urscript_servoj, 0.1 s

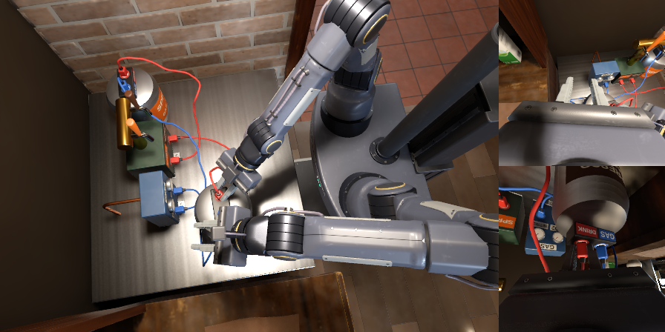R joints -59 40 -27 113 16 -1 -15, 474 86 245, 57 38 -73, -56 83 -1, 19. L joints 4 0 10 111 156 -22 3, 520 213 409, 75 -16 -64, -21 -98 0, 34. Torso joints 581. Base. Camera 420 304 1142, -3 -30 -95, -99 13 -1
servoj([-1.0250, 0.6917, -0.4785, 1.9779, 0.2802, -0.0165, -0.2660]) # right
rq_move(212) # right
servoj([0.0751, 0.0062, 0.1822, 1.9412, 2.7281, -0.3770, 0.0541]) # left
rq_move(177) # left
set_torso([0.581])
set_base([0.000, 0.000, 0.0000])

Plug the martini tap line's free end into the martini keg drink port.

servoj([-1.0064, 0.6879, -0.4602, 1.9828, 0.2770, -0.0285, -0.2680]) # right
rq_move(177) # right
servoj([0.0755, 0.0068, 0.1819, 1.9419, 2.7276, -0.3754, 0.0544]) # left
